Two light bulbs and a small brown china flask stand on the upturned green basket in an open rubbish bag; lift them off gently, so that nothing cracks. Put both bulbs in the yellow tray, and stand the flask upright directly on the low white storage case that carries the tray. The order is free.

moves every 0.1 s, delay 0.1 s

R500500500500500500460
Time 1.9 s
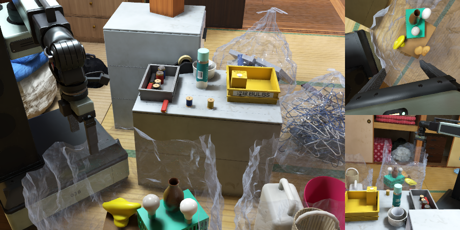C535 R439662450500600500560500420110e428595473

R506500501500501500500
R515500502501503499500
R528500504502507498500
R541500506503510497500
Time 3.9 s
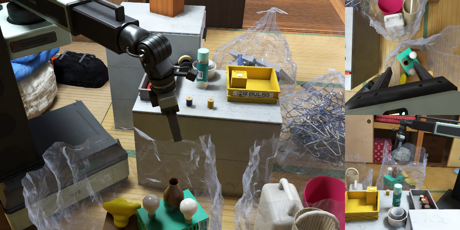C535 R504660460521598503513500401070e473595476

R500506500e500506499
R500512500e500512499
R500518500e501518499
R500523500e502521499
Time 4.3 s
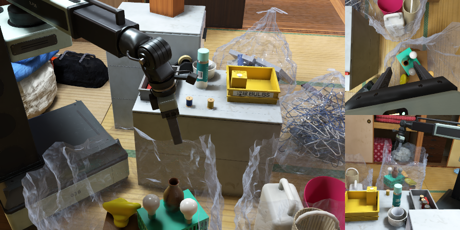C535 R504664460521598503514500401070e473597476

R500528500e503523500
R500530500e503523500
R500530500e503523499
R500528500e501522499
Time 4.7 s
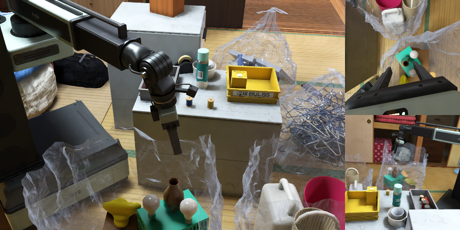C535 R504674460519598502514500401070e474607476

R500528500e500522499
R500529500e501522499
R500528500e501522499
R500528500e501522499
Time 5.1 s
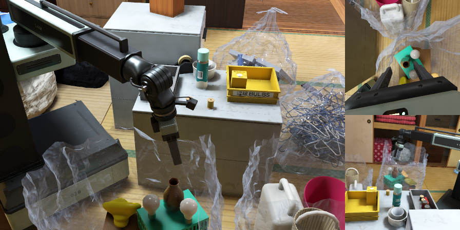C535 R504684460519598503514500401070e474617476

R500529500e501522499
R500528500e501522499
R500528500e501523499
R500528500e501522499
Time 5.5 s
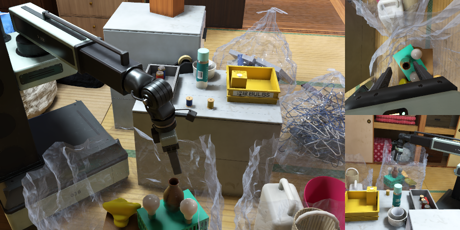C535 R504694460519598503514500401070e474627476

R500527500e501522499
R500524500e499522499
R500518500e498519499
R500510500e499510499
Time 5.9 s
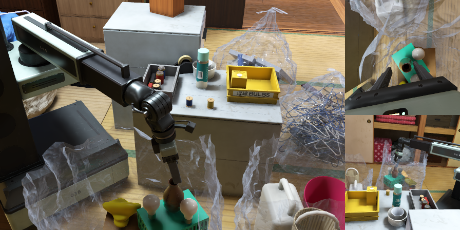C535 R504703460520598503513500401070e474637476

hold
hold
hold
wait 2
R500505500e500505499
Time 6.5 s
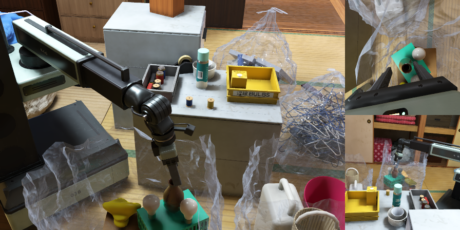C535 R504705460521598503514500401070e473639476

R500513500e500513499
R500521500e501520500
R500523500e501523500
R501521500e500521499
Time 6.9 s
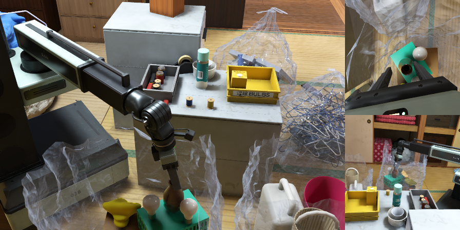C535 R504711460520598503514500401070e473644476

R500513500e500513499
R500504500
hold
hold
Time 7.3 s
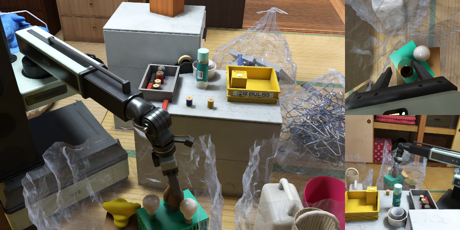C535 R504716460521598503514500401070e473650476

hold
R503500494500500500497
R505500489
R504500492
hold
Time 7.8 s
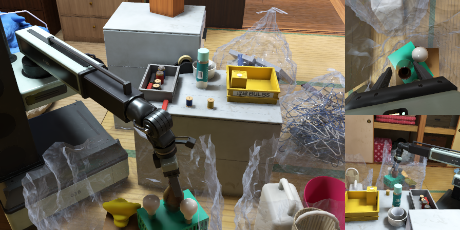C535 R505716457520598503514500401070e474650474

hold
R500500500500500500497
hold
R500500500500500500497
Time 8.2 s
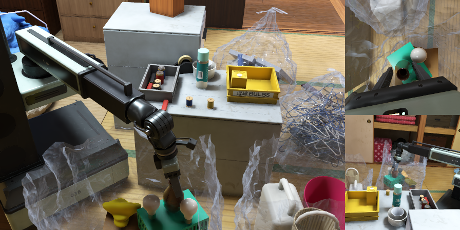C535 R506715457521598503514500401064e475650473

hold
R500500500500500500497
hold
R500500500500500500497
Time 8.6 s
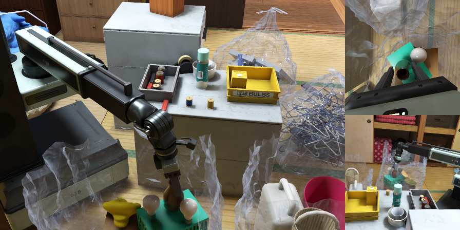C535 R506715457521598503514500401058e475650473

hold
R500500500500500500497
hold
R500500500500500500497
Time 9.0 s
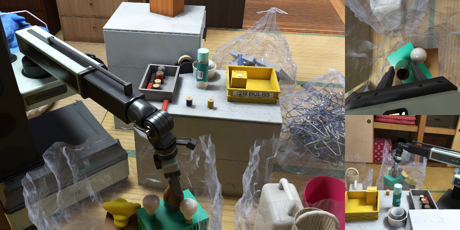C535 R506715457520598503514500401052e475650473

hold
R500500500500500500497
hold
R500500500500500500497
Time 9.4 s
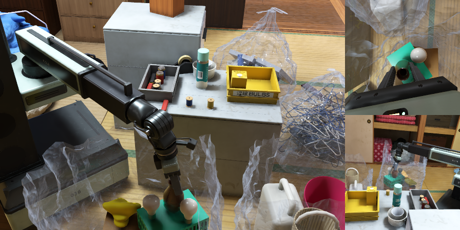C535 R506715457520598503514500401046e475650473

hold
R500500500500500500497
hold
R500500500500500500497
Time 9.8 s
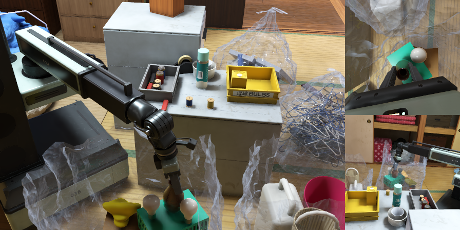C535 R506715457520598503514500401040e475650473

hold
R500500500500500500497
hold
R500500500500500500497
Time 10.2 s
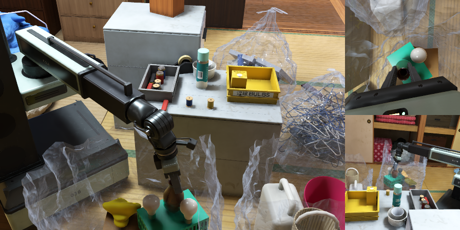C535 R506715457520598503514500401035e475650473

hold
hold
R500500500500500500496
R500500500500500500508
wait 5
R500499499
R500496499e500496500
R500491500e500491500
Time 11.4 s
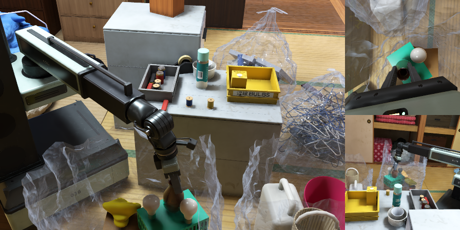C535 R506715457520598503514500401034e475650473

R500486501e500487501
R500482500e500482500
R500478500e499480500
R500474500e498478500
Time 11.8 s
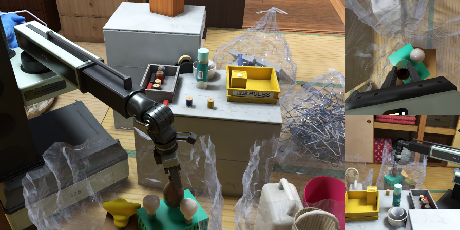C535 R506709457520598503514500401034e475645473

R500471500e497477500
R500470500e497477500
R500470500e498478500
R500471500e499477500
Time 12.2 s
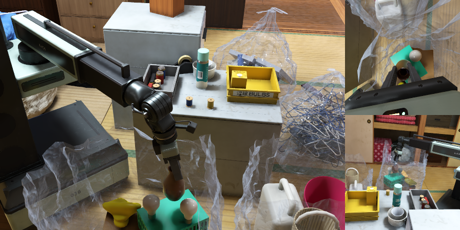C535 R506699457522598503514500401034e474635473

R500470500e499478500
R500470501e499478500
R500470501e499478501
R500471500e500477500
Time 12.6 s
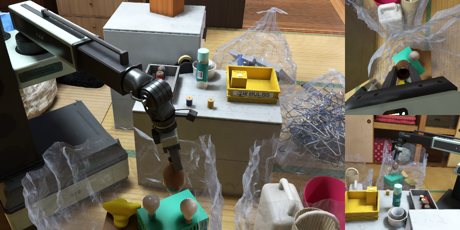C535 R506689457522597503514500401034e474625473

R500471500e500478500
R500471500e499478500
R500470500e499478500
R500471500e499477500
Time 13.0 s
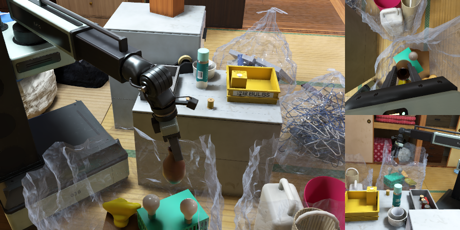C535 R506679457522598503514500401034e474615473

R500471500e500477500
R500471500e500477500
R500471500e499477500
R500470500e499477500
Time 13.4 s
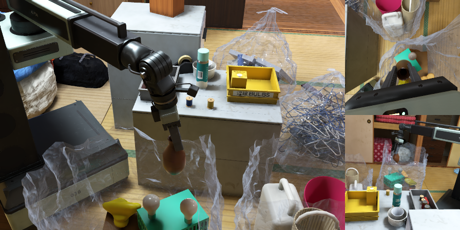C535 R506669457522598503514500401034e474605473

R500470500e499477500
R500471500e500478500
R500471500e500477500
R500471500e500478500
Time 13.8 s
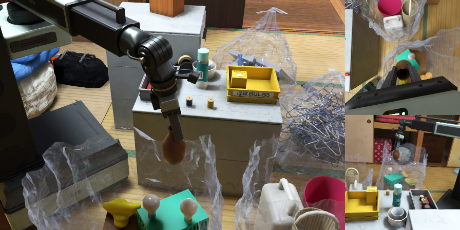C535 R506659457522598503514500401034e474595473

R500471500e500477500
R500473500e501477501
R500477501e503477501
R500483501e502483501
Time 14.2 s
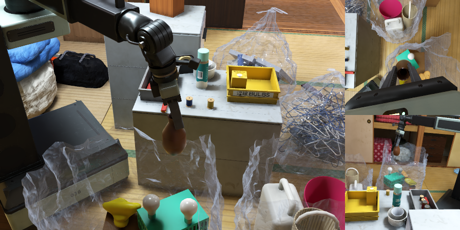C535 R506649457521598503514500401034e474585473

R500490500e501491500
hold
hold
hold
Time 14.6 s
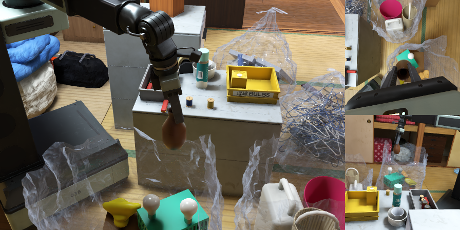C535 R506645457520598503514500401034e475580473

hold
R496499509
R493499520
R491499533500499500500
R491500543
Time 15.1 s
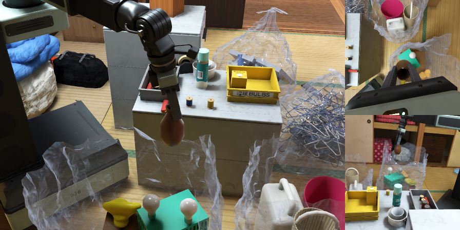C535 R504645462521598503514500401034e473580477

R493500551500498500500
R496500556
R500500557501498500500
R504500557501498500500
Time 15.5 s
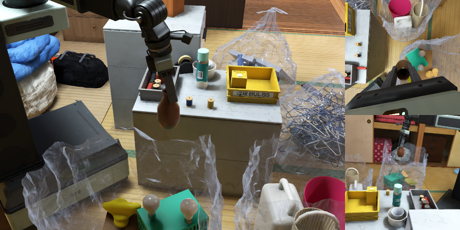C535 R501645484521598502516499401034e469580496

R508500556501498501500
R510500556501498501500
R513500556501498500500
R514500556501498500500
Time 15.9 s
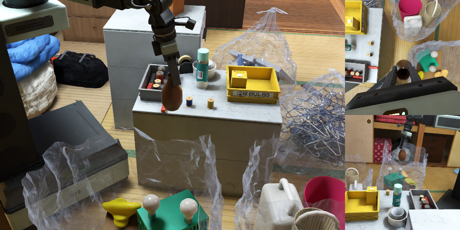C535 R505645508520598503519500402034e470580517

R516500555501498500500
R517500554500498499500
R519500554500498499500
R520499554501498500500
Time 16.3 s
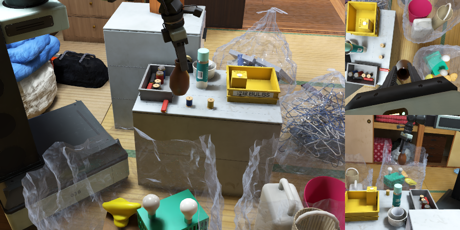C535 R512645531520598503521499402034e475580536

R521499553501498500500
R522500553501498500500
R523500553501498500500
R523500552501498500500
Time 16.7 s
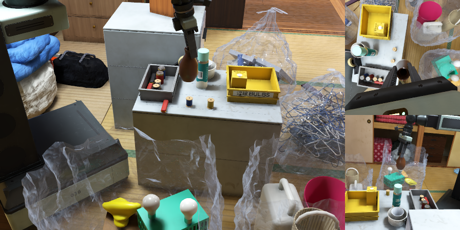C535 R521645554520598504524500403034e482580555

R524499552
R524500550501498499500
R522500545
R519499538500498500500
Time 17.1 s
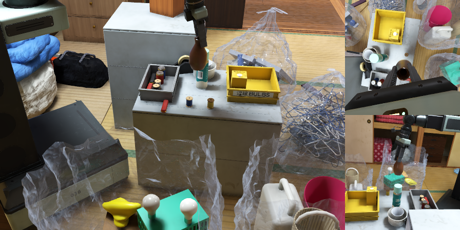C535 R531645576520598505526500403034e491580573

R514499527
R509499518
R504500509
hold
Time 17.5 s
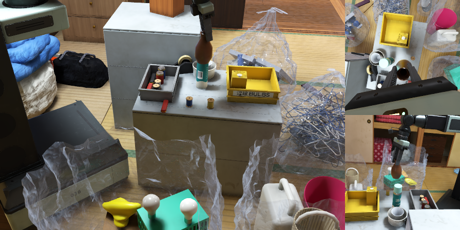C535 R536645587519598505527500404034e498579583

hold
hold
hold
R500503500e499504499
R500508500e499509499
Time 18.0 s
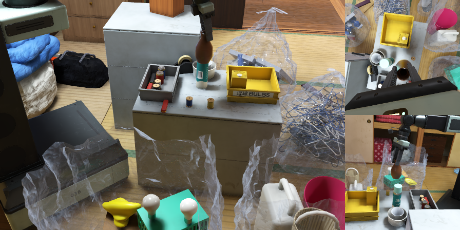C535 R536645587519598505528500404034e498579583

R500514500e500515499
R500520500e501519499
R500525500e502522500
R500529500e503523500
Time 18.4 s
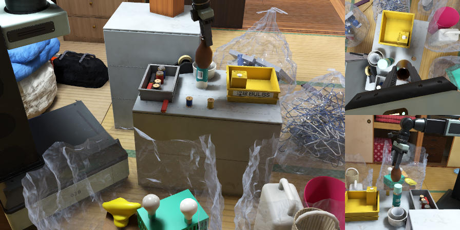C535 R536652587519598505528500404034e498585583

R500529500e502523500
R500528500e501523500
R500528500e500522500
R500528500e500522499
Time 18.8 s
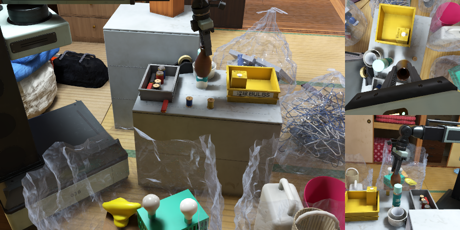C535 R536662587519598505528500404034e499595584

R500527500e500522499
R500528500e500523499
R500527500e500523499
R500528500e500522500
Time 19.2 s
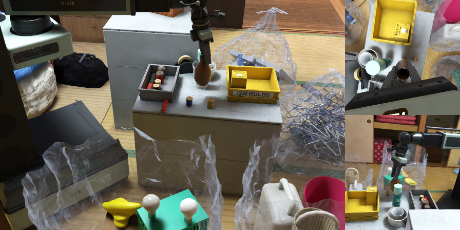C535 R536672587519598505528500404034e499605584

R500528500e500522500
R500528500e500523500
R500528500e500523499
R500528500e500523499
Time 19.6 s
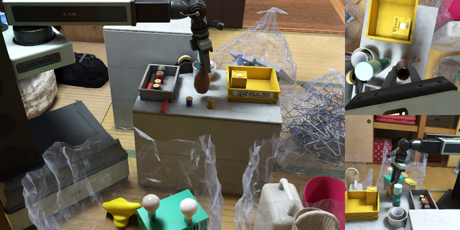C535 R536682587519598505528500404034e499615584

R500526500e499523499
R500521500e496523499
R499514500e497515499
R499506500e498507499
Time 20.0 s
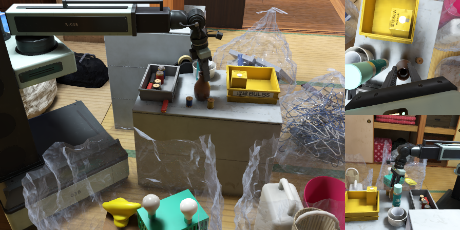C535 R536691587520598505528500404035e498625583

hold
hold
hold
R501500500500500500500
hold
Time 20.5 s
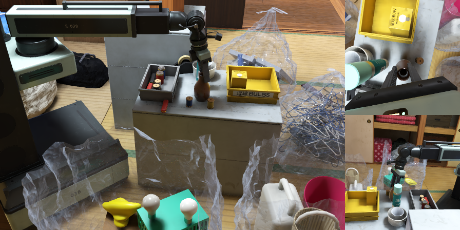C535 R536692587520598506528500404035e498626583

hold
hold
R500500500
hold
hold
hold
R500500500500500500524
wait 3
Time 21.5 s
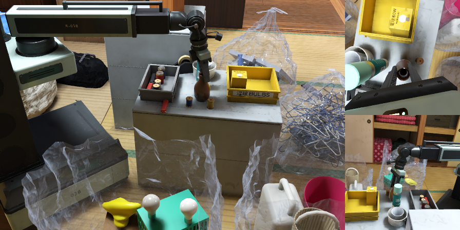C535 R536692587520598506528500404043e498626583

hold
hold
R500498500
R500492500e501492500
R500484500e501484500
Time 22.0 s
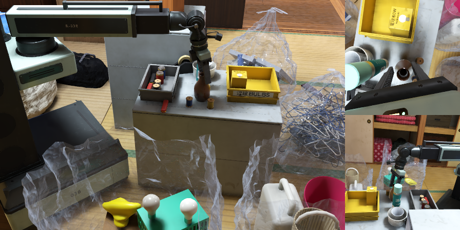C535 R536692587520598506528500404059e498626583

R500477500e500479500
R500472500e498477499
R500471500e498477499
R500471500e498477499
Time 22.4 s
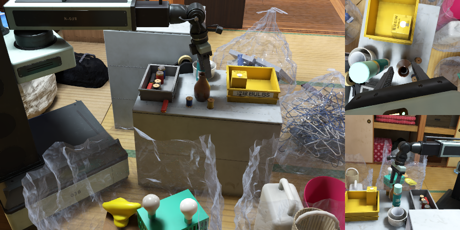C535 R536683587520598506528500404059e497618583

R500471500e499478500
R500471500e500478500
R500473500e501478500
R500478500e504478501
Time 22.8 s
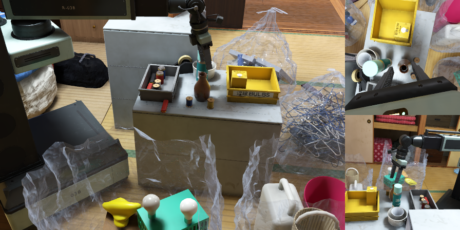C535 R536673587521598506528500404059e497608583

R500487500e504486501
hold
hold
R497501491500502501522
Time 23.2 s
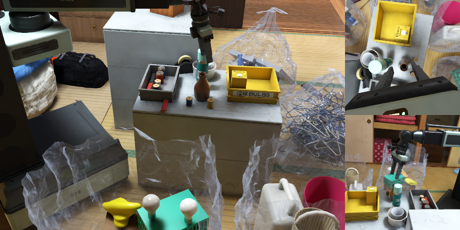C535 R536667587520598506528500404059e498602583

R494500481500504501500
R489500468500507501500
R486500459499510502500
R483501450499512502500
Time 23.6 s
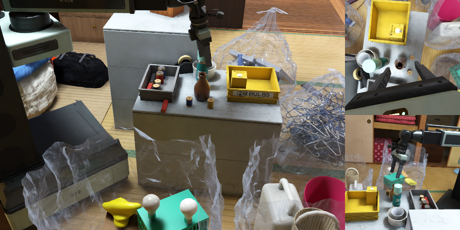C535 R534668579519598505522500402081e496602578

R482501447499512502500
R480501446500512503500
R481500446500513503500
R481500445499513503500
